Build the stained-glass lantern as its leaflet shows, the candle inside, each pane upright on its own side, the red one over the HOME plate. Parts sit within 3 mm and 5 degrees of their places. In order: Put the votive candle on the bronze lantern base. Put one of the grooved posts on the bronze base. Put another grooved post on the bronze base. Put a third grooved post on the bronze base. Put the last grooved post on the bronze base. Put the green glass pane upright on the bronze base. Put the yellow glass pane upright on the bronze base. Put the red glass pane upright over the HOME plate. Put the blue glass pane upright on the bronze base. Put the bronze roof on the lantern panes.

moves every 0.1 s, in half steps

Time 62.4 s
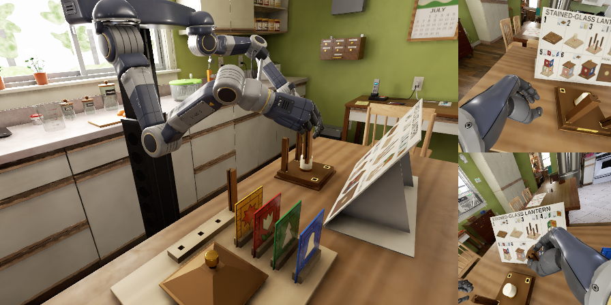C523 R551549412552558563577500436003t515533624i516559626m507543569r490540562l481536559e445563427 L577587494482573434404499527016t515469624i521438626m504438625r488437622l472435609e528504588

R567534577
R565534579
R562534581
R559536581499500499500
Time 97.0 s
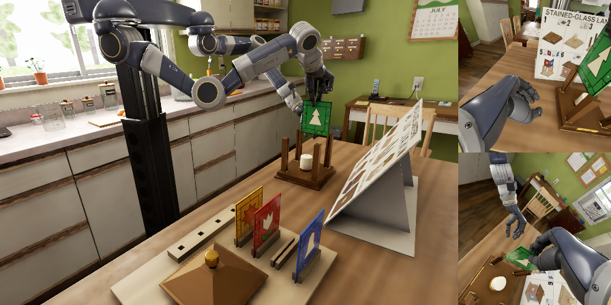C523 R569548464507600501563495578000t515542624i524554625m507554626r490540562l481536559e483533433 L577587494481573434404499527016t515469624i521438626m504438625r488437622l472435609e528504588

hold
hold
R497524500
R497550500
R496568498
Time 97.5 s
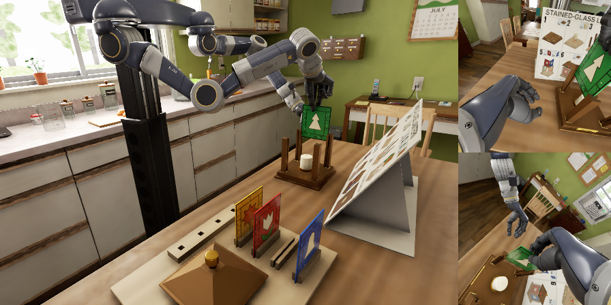C523 R569554464507600501563495578000t515542624i524554625m507554626r490540562l481536559e482535433 L577587494482573434404499527016t515469624i521438626m504438625r488437622l472435609e528504588

R496572498
R496572498
R497568500
R497554500
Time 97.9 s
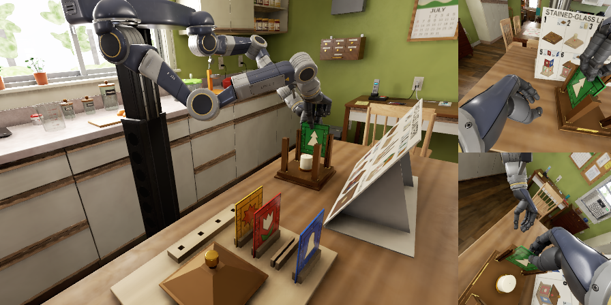C523 R569570464507600501563495578000t515542624i524554625m507554626r490540562l481536559e478541434 L577587494481573434404499527016t515469624i521438626m504438625r488437622l472435609e528504588

R496536498
R496522498
R496516498
R497508500
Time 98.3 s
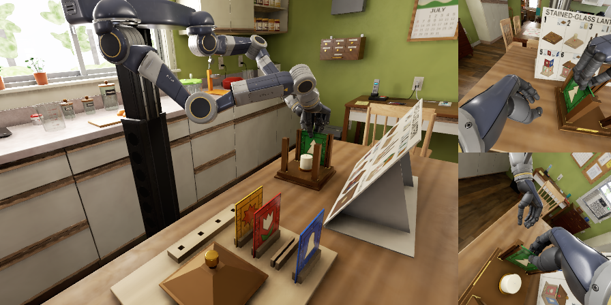C523 R569576463507600501563495578000t515542624i524554625m507554626r490540562l481536559e476543435 L577587494481573434404499527016t515469624i521438626m504438625r488437622l472435609e528504588

hold
R496500501499500501500
hold
R496498498
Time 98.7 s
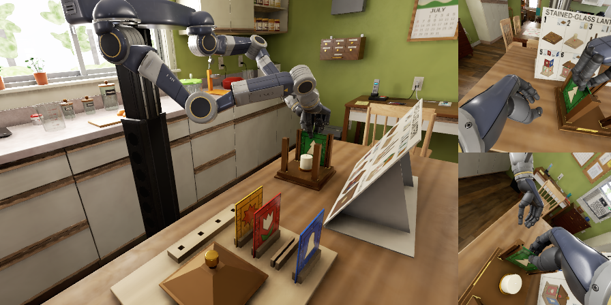C523 R569577464506600501563495578000t515542624i524554625m507554626r490540562l481536559e477543435 L577587494481573434404499527016t515469624i521438626m504438625r488437622l472435609e528504588

R496500498t502521491i498491496m499490495l500499501
R496498498t501507498i499497499m500497499
Rt500499500i500501500m500501500l500501500
Rt500498500i500502500m500502500l500501499
R497494500t500497500i500503500m500503500
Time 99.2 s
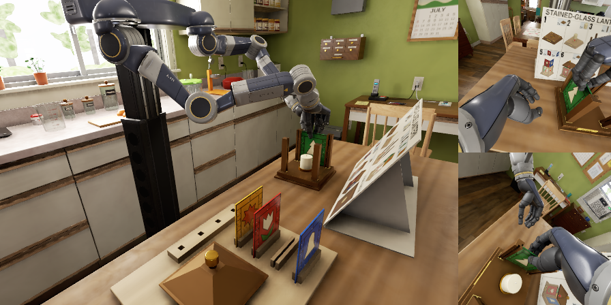C523 R569577464506600501563496578001t515540625i525556625m508556626r490540562l480536559e476543435 L577587494481573434404499527016t515469624i521438626m504438625r488437622l472435609e528504588

R497474500t500496500i500504500m500504500l501500500
R495454497t500488499i500512500m499511499r500500502l500501500
R484448482500504500500i500509500m499509499l500502501
R471452464500508500500i499506500l500502502
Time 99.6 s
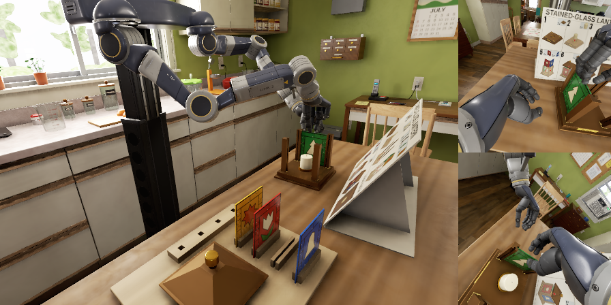C523 R568569462506600501564496577019t515531624i525565625m507565625r490540563l480536559e477542433 L577587494481573434404499527016t515469624i521438626m504438625r488437622l472435609e528504588

R456466445501520501500t500497500r500500502l500502501
R447484432504530504500r500500502
R446494428504536504500
R449498431504538504500l500501500
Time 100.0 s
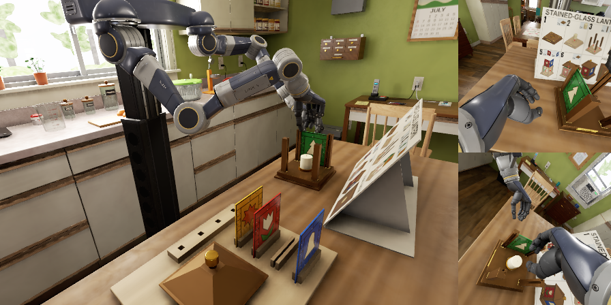C523 R557564449505600502578495563024t515527624i524566625m507567625r490540566l479538560e468549428 L577587494481573434404499527016t515469624i521438626m504438625r488437622l472435609e528504588

R448502433504538504500
R448502433504538504500
R450502432504538504500
R451502431504538504500
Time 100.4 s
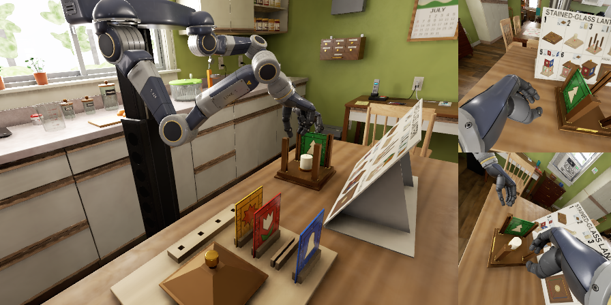C523 R547565435503600504593496537024t515527624i524566625m507567625r490540566l479539560e458557427 L577587494481573434404499527016t515469624i521438626m504438625r488437622l472435609e528504588

R451504431504538504500
R453502432503538503500
R451500431504538502500
R451500431505538503500
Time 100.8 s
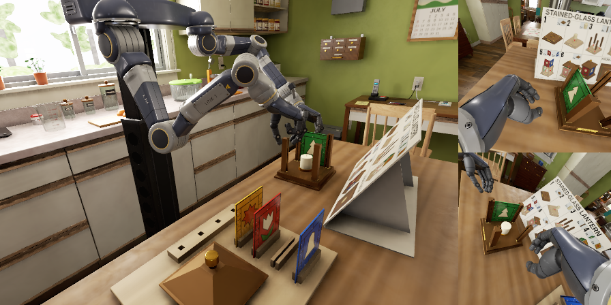C523 R536565420503600507600497509024t515527624i524566625m507567625r490540566l479539560e450561427 L577587494481573434404499527016t515469624i521438626m504438625r488437622l472435609e528504588

R454500431505538503500
R456498430504536502500
R457498428504538502500
R457498428506538500500
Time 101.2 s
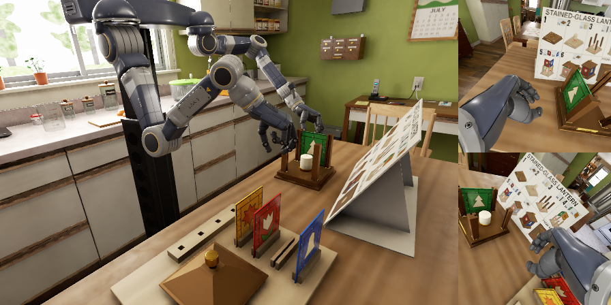C523 R527565404504599510598498480024t515527624i524566625m507567625r490540566l479539560e445563427 L577587494481573434404499527016t515469624i521438626m504438625r488437622l472435609e528504588

R457500428506538500500
R457500428504538499500
R457500428504538499500
R457504428504536499500
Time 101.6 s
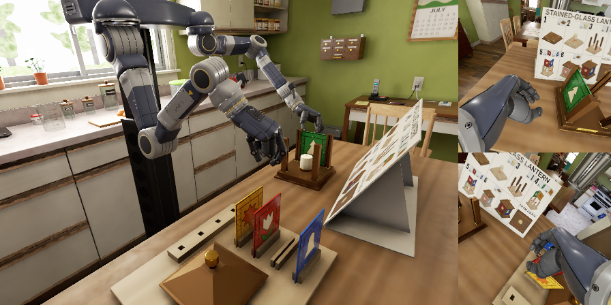C523 R518565389508599513588499453024t515527624i524566625m507567625r490540566l479539560e442565427 L577587494482573434404499527016t515469624i521438626m504438625r488437622l472435609e528504588

R457510425504534499500
R457514425504530499500
R466520444501520499500
R479522468
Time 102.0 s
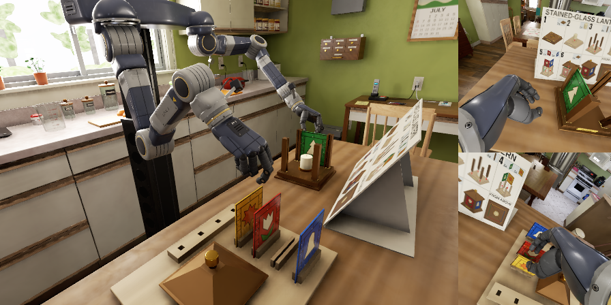C523 R510569374512598514576500435024t515527624i524566625m507567625r490540566l479539560e439565426 L577587494482573434404499527016t515469624i521438626m504438625r488437622l472435609e528504588

R489514485499502501500
R495504494
hold
hold
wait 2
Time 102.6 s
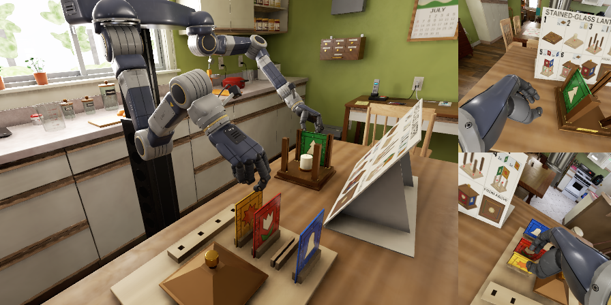C523 R509571372511599513575500434024t515527624i524566625m507567625r490540566l479539560e439565427 L577587494482573434404499527016t515469624i521438626m504438625r488437622l472435609e528504588

R499500501
hold
hold
R499498501
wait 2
R497520500501500499500t500504500i500496500m500495500
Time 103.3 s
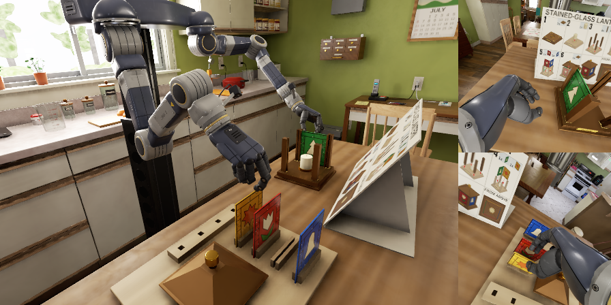C523 R509571372511599513576500434024t515528624i524566625m507567625r490540566l479539560e439565427 L577587494482573434404499527016t515469624i521438626m504438625r488437622l472435609e528504588

R497538500
R496544501i500496500m500495500
R497536500t500503500i500496500m500495500
R499522501t500503500i500496500m500495500
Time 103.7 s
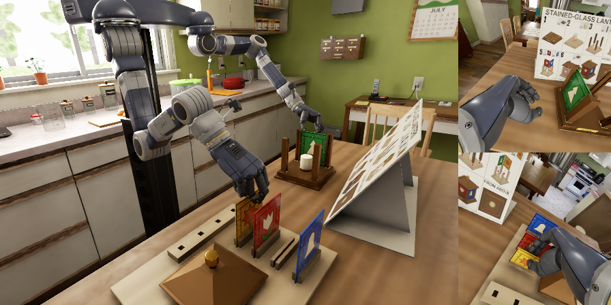C523 R509579372511598514576500435015t515532624i524562625m507561625r490540566l479539560e436567430 L577587494482573434404499527016t515469624i521438626m504438625r488437622l472435609e528504588

Rt500503500i500496500m500495500
Rt500503500i500496500m500495500
R497500500t500503500i500496500m500495500
Rt499503500i500496500m500495500
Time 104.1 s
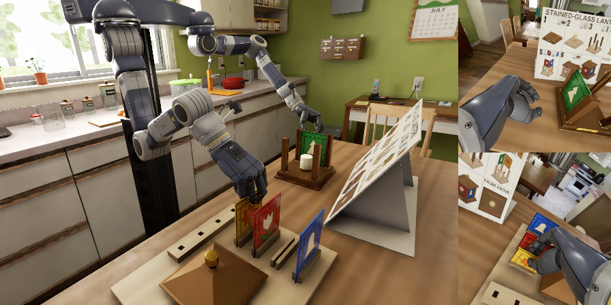C523 R509580372512598513576500434004t516536624i524556625m507554625r490540566l479539560e436567430 L577587494482573434404499527016t515469624i521438626m504438625r488437622l472435609e528504588

Rt499504500i500495500m500496500
Ri500495500
Rt500504499i500499500m499497499l500500499
Rt502514494i498495497m499492495r500500498l500500498
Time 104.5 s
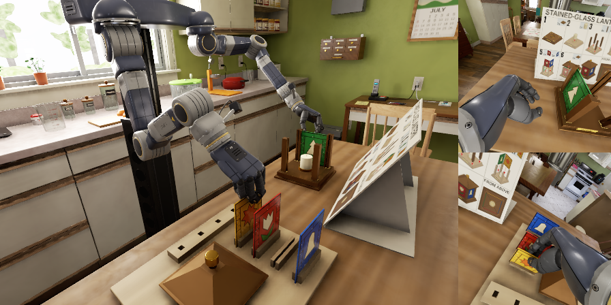C523 R509580372512598513576500434000t515537624i524553626m506552626r490540566l479539560e436567430 L577587494482573434404499527016t515469624i521438626m504438625r488437622l472435609e528504588

Rt503524489i497491495m498488493r500500497l501500497
Rt503526488i497489494m498486492
Ri498489495r500500497l501500497
Rl502498501
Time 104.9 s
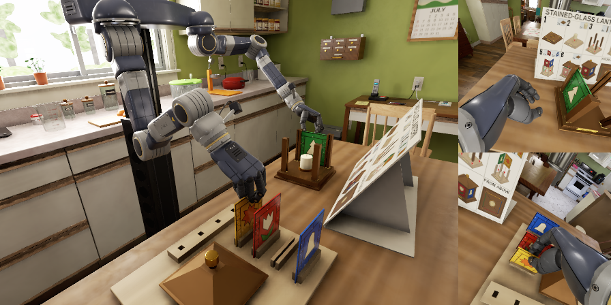C523 R509580372512598513576500434000t516539623i523552624m509551625r490540562l479539556e436567430 L577587494482573434404499527016t515469624i521438626m504438625r488437622l472435609e528504588

Rm496486492l502498501
hold
Rl501498502
Rt503525489l501498502
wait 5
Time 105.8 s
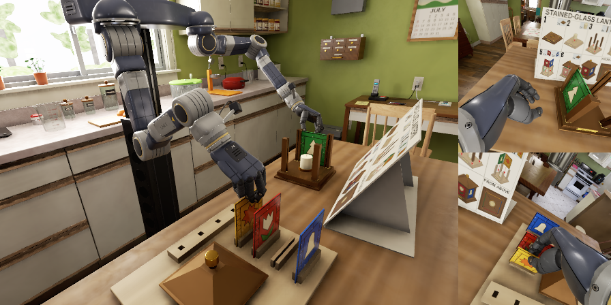C523 R509580372512598513576500434000t516539623i524552624m509551625r490540562l481535559e436567430 L577587494482573434404499527016t515469624i521438626m504438625r488437622l472435609e528504588

R497478500
R499458501
R508442506e517488474
R520436517
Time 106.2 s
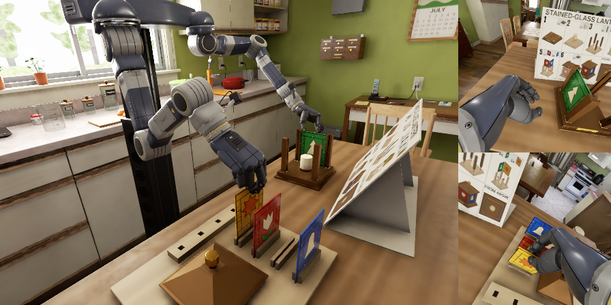C523 R510573373512598513576500434000t516539623i524552624m509551625r490540562l481535559e438566427 L577587494482573434404499527016t515469624i521438626m504438625r488437622l472435609e528504588

R541436531
R561442547
R569448556499500499500
R571450558
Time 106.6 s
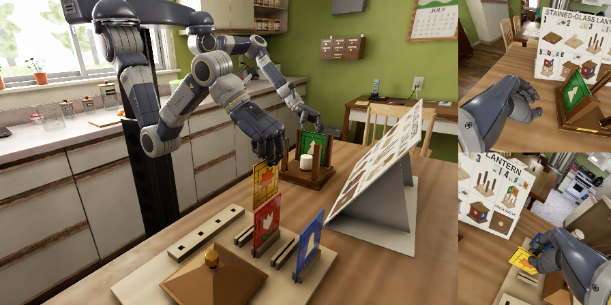C523 R522560382512598513575499434000t516539623i524552624m509551625r490540562l481535559e447561423 L577587494482573435404499527016t515469624i521438626m504438625r488437622l472435609e528504588

R569452559499498499500
R568454560497498497500
R565456563
R563458564499498496500
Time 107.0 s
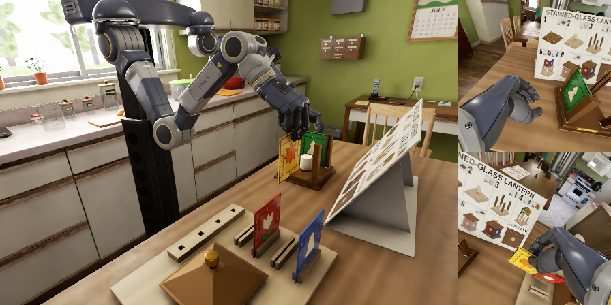C523 R538551395513598512576498435000t516539623i524552624m509551625r490540562l481535559e458555423 L577587494482573434404499527016t515469624i521438626m504438625r488437622l472435609e528504588

R563458567
R561460571497498497500
R558464574497498497500
R558466577497498497500
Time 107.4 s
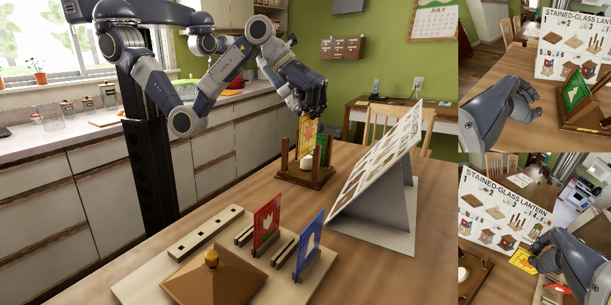C523 R552542410515598510577495436000t516539623i524552624m509551625r490540562l481535559e468548426 L577587494482573434404499527016t515469624i521438626m504438625r488437622l472435609e528504588

R555470579499500496500
R552476582499500496500
R551484583497498497500
R549492585
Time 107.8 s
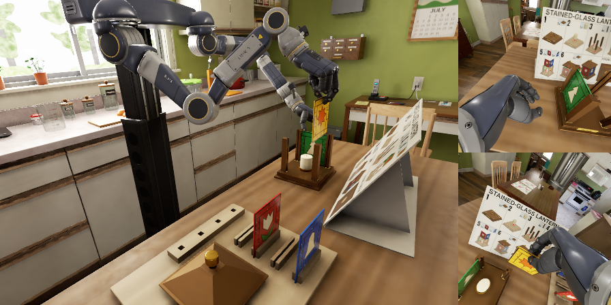C523 R565538428516598509577493437000t516539623i524552624m509551625r490540562l481535559e477541433 L577587494482573434404499527016t515469624i521438626m504438625r488437622l472435609e528504588

R545504580
R539516570500500497500
R524522548
R511522525
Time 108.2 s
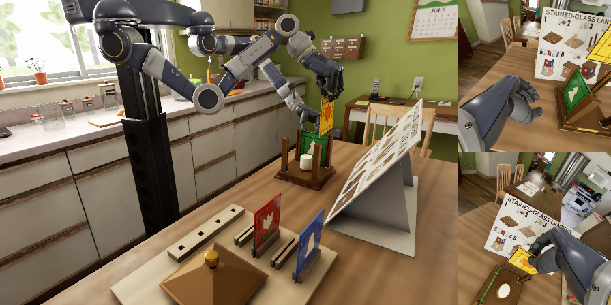C523 R574541443517598508577492437000t516539623i524552624m509551625r490540562l481535559e481538440 L577587494481573434404499527016t515469624i521438626m504438625r488437622l472435609e528504588

R501514507
R497506503
hold
hold
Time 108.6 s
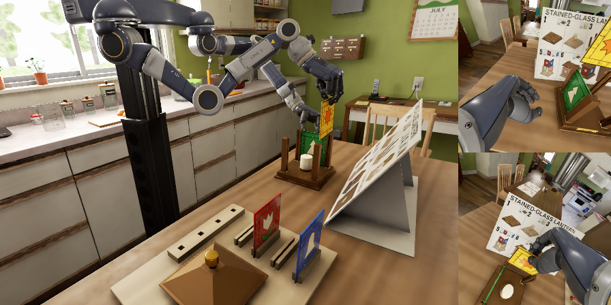C523 R575543445517598509577492437000t516539623i524552624m509551625r490540562l481535559e481539441 L577587494481573434404499527016t515469624i521438626m504438625r488437622l472435609e528504588

hold
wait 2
R495498494
hold
hold
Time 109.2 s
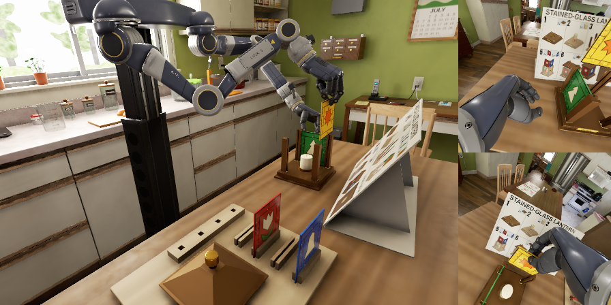C523 R575543444517598509577492437000t516539623i524552624m509551625r490540562l481535559e481539441 L577587494481573434404499527016t515469624i521438626m504438625r488437622l472435609e528504588

hold
hold
R496500501500498503500
R496502501498496504500
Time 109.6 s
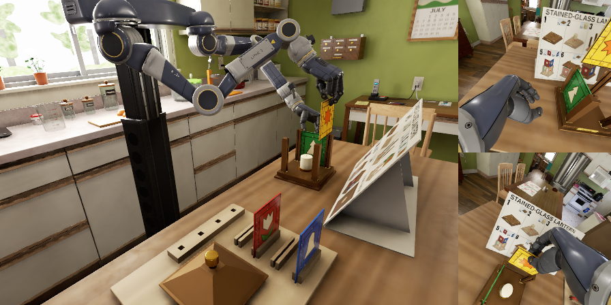C523 R574543444516598509578493438000t516539623i524552624m509551625r490540562l481535559e481539441 L577587494481573434404499527016t515469624i521438626m504438625r488437622l472435609e528504588

R497502500498496504500
R496504498498496504500e503494492
R496506498499496501500
R496506498499496501500
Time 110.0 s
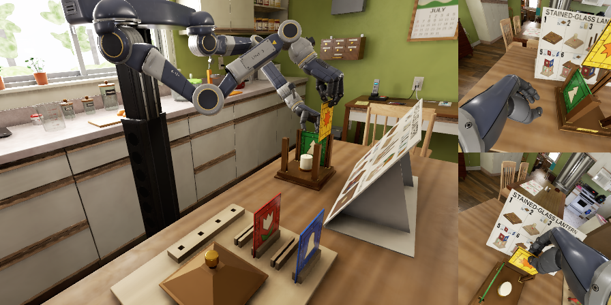C523 R574545444514599508580494440000t516539623i524552624m509551625r490540562l481535559e481538440 L577587494481573434404499527016t515469624i521438626m504438625r488437622l472435609e528504588

R497506500
R497508500
R496508498
R496508498
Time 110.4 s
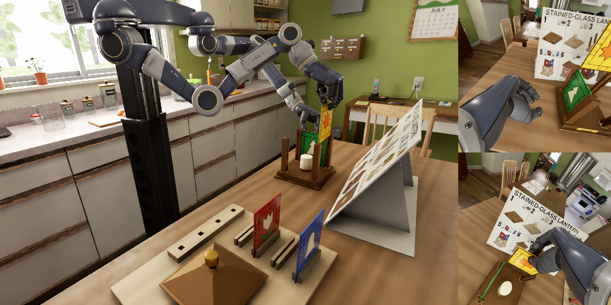C523 R574547444513599508581494441000t516539623i524552624m509551625r490540562l481535559e481539440 L577587494481573434404499527016t515469624i521438626m504438625r488437622l472435609e528504588

R496508498
R496508498
hold
R497498500
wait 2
